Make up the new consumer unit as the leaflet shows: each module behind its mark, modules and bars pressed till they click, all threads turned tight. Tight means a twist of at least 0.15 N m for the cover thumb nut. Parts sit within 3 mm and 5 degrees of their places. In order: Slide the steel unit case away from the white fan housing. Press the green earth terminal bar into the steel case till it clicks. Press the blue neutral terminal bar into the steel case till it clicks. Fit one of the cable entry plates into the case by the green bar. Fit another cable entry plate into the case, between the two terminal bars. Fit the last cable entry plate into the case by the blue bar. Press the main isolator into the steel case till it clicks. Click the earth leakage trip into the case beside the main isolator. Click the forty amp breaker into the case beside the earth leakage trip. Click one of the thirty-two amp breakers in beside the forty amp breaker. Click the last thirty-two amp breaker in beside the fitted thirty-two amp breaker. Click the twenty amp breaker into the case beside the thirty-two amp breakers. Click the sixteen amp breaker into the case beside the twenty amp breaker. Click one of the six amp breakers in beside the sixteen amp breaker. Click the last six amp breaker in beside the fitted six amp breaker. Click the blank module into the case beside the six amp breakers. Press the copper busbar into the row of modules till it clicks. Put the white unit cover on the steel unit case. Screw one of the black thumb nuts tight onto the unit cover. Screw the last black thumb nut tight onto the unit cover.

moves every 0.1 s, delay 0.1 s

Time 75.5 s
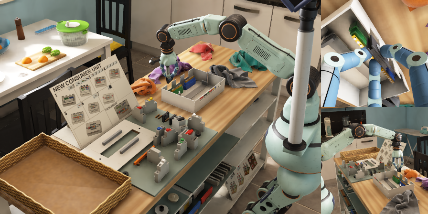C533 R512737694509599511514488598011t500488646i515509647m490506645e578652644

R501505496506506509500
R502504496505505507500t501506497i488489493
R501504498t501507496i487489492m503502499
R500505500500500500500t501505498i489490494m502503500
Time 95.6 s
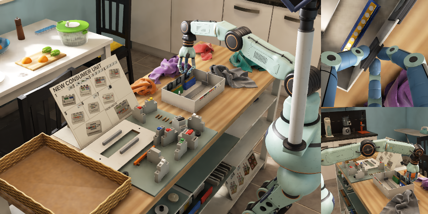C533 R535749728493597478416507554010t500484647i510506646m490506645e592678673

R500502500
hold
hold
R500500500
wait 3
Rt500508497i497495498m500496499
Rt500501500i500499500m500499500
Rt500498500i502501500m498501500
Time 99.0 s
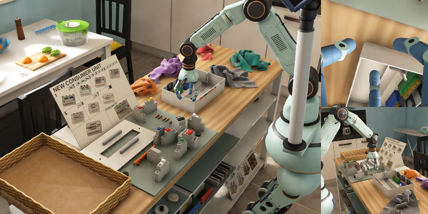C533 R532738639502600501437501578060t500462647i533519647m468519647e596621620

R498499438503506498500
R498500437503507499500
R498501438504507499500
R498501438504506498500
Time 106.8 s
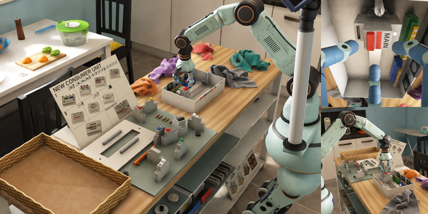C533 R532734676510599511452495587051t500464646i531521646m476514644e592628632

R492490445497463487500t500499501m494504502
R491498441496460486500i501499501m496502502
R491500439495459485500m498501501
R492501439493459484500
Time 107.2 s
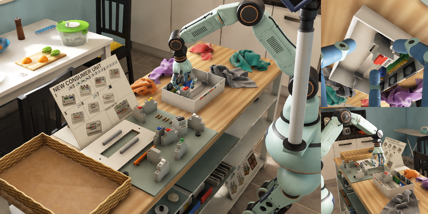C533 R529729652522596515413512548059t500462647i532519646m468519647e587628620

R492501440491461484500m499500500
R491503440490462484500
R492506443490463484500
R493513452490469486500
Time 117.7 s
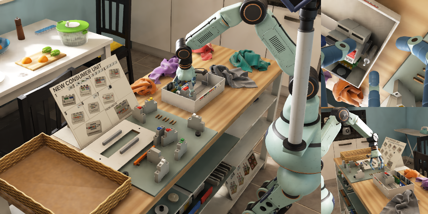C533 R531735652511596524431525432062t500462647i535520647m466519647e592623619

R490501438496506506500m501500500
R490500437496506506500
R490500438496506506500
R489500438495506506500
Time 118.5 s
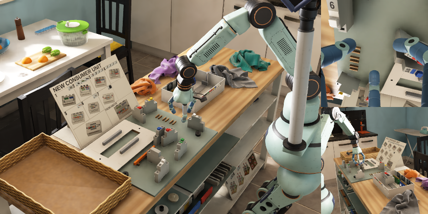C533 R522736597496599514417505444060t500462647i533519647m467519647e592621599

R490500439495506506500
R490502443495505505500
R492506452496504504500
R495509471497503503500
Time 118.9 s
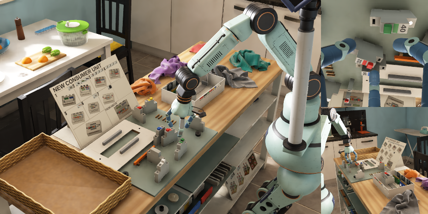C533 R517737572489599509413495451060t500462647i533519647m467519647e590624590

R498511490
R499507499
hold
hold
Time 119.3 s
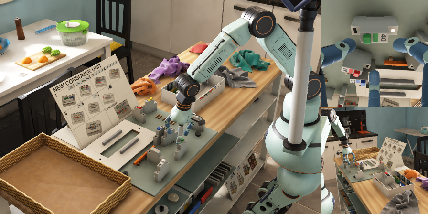C533 R517740569488599508413494452060t500462647i533519647m467519647e589625588

hold
R500503500
R500508500
R500515500500500501500
R501519500t500507500i495497500m505497500
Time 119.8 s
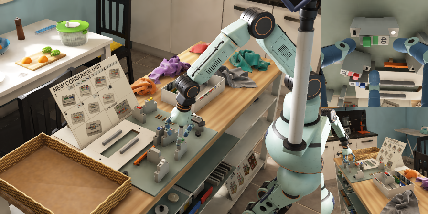C533 R517743569488599508413493452060t500462647i533519647m467519647e587626588

R501516500t500513500i490494500m510494500
R500511500t500513500i489494500m511494500
R500506500t500502499i499499499m505498500
R500503500t500503497i495494497m501499498
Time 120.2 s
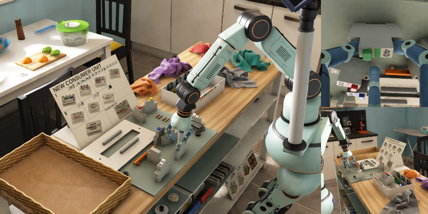C533 R517748569487599508413493452044t500470648i528520648m477513647e585628587

Rt500506497i491490496m504498497
Rt500509497i489488495m507496496
R500500501i490489496
R500495501m503498499
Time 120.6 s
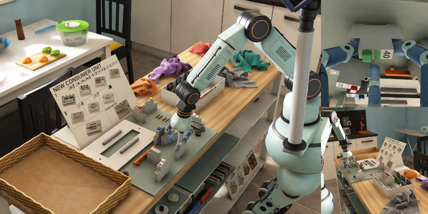C533 R517748569487599508413493452039t500470646i527519646m482510643e585629587

R500488500i491488496
R500475500
R500465503500501500500
R502458511500504500500
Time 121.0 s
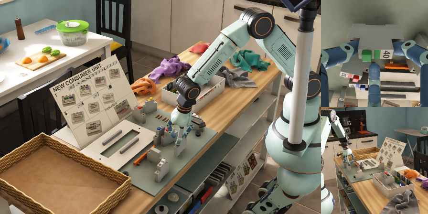C533 R517738570487599508412492452039t500469646i527519646m483510643e590624589

R504457521499508499500
R507464534499514499500
R509474547499518499500i492487496
R510486555498521499500
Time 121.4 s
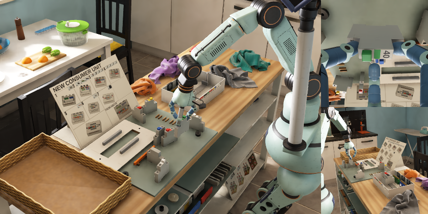C533 R520723584489599508405492470039t500469646i527518646m483510643e599616597

R511494560498524498500
R511499562499525498500
R511500561500524499500
R512500561500524499500
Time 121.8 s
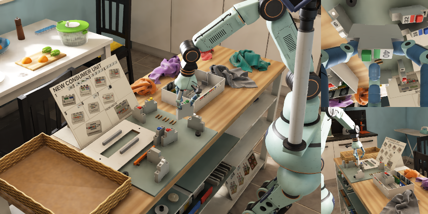C533 R525721608494599508400494502039t500469646i527518646m483510643e602614605

R512500562500524499500
R512500561501524499500
R512500562501525499500
R511500563501525499500
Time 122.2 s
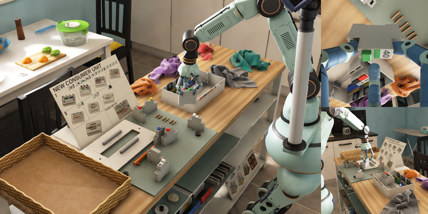C533 R531721638499600509410495543039t500469646i527518646m483510643e604615616

R511500563502524499500
R512500561502524499500
R512500561502524499500i493487496
R511501561503524499500
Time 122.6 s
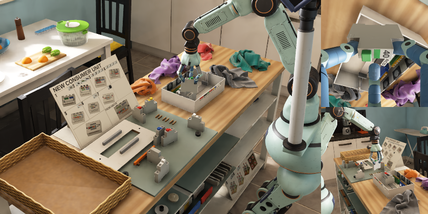C533 R537721666504599510432496573039t500469646i527518646m483510643e603618626

R511501560503523500500
R510503555503521500500
R508506544502517500500
R505508528502511500500
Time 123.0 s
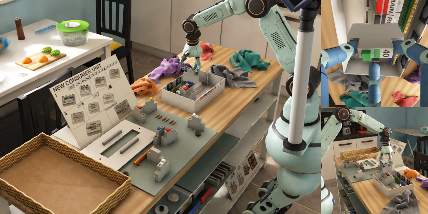C533 R542723690507599510458494591039t500469647i528517646m483510643e600624636

R502508513502506500500
R501505504
hold
hold
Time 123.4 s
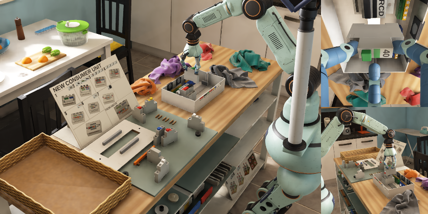C533 R543725693508599512463492593039t500469647i528517646m483510643e599625638

hold
R500503499
R500508499500500499500
R500514500
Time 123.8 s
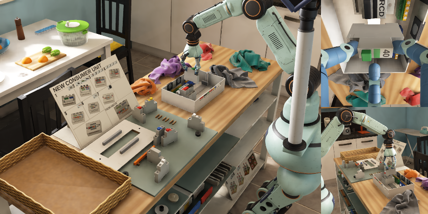C533 R543727693509599512463492593039t500469647i528517646m483510643e599626639

R500520500
R500523499
R500525499
R499522499
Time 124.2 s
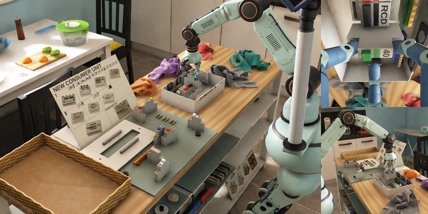C533 R543737693509599512463493593039t500469647i528517646m483510643e596629641

R499519499
R500517499
R500516499
R500513500
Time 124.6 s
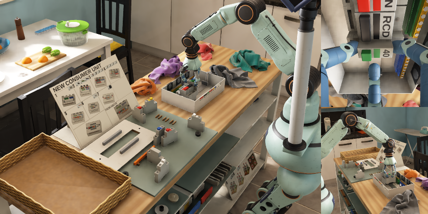C533 R542745692509599512463493593039t500469647i528517646m483510643e593633642

R500509500
R501508499
R501510499
R501511500
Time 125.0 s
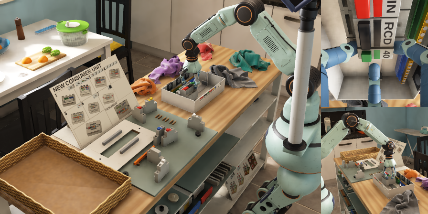C533 R542747692508599512463492593039t500470646i528518646m483510643e592634643

R501512500
R501510500
R501510500i489492497
hold
hold
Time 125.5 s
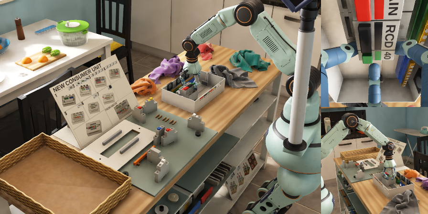C533 R543748692508599511462493592038t500471645i527520645m483510643e592634643

hold
R501506501t500504499i495495499
R501500501t500499500i500499500
R501490501t500498500i502501500m498501500
R500478501t500496500i503502500m496502500
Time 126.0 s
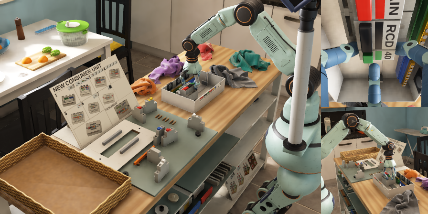C533 R543747692509599511463493592041t500469645i529521646m483510643e593633643

R500467500t500494500i505502500m490506502
R500465499t500494501i504500501m488507503
R500474500i502498501m490506503
R500484500i500497501m493504502
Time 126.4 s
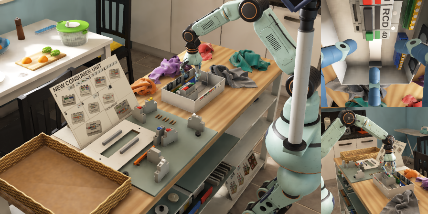C533 R543734692509599512463492592057t500463646i533521646m471516646e597628640

R500492500
R500498500i500499500
Rm499501500
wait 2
B499503500
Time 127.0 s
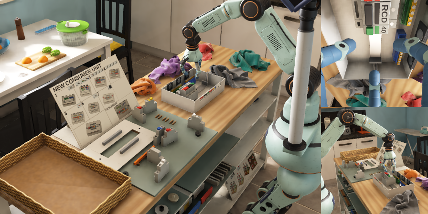C533 R543731692509599512463492593059t500462646i533519647m468519646e598627639

B498509500
B497516500
B496523500
B496527500
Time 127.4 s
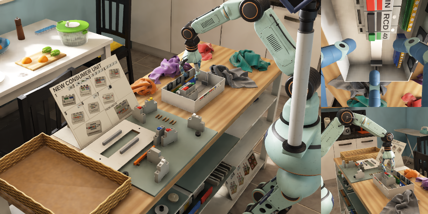C533 R541732688509599512463493593059t500462646i533519647m467519646e596627636

B495530500
B494533501
B494534501
B494534500
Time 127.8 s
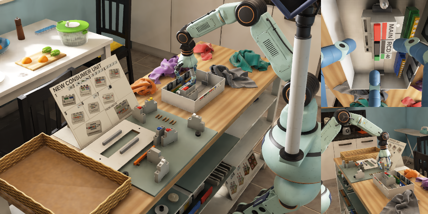C533 R533731673509599512463492592059t500462646i533519647m467519646e588627620

B494531500
B495528500
B496524500
B497520500
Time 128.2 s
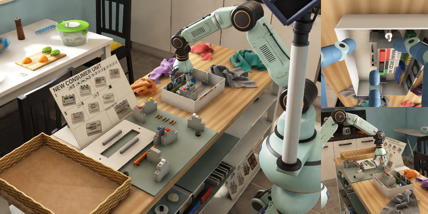C533 R528731661509599512463492592059t500462646i533519647m467519646e583627609

B498514500
B499507500
hold
hold
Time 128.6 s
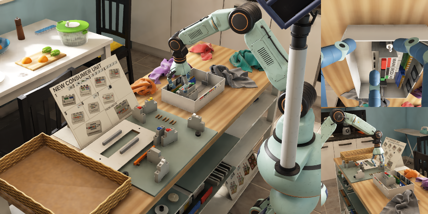C533 R526731658509599512463492592059t500462646i533519647m467519646e581627605

hold
hold
hold
hold
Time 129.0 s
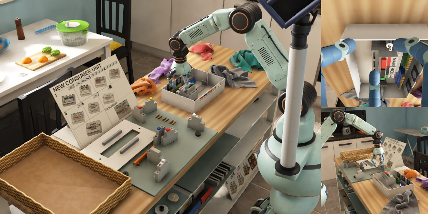C533 R526732658509599512463492592059t500462646i533519647m467519646e581627605

hold
R499500494500505501500
R497501485500511502500
R494502472500519503500
R493503461500528503500
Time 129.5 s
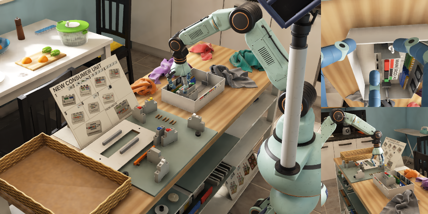C533 R525732654508599511474492596059t500462646i533519647m467519646e581626602

R491503451500535504500
R490504446500538505500
R490504445499539505500
R490504444498541504500
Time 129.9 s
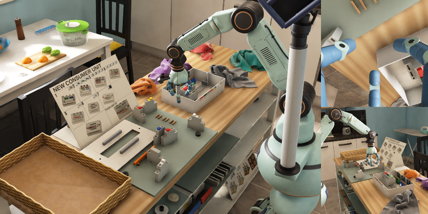C533 R521734632506600507527491596059t500462646i533519647m467519646e581622594

R489504445498541503500
R489505445498540503500
R489504445498540503500
R490504447498539502500
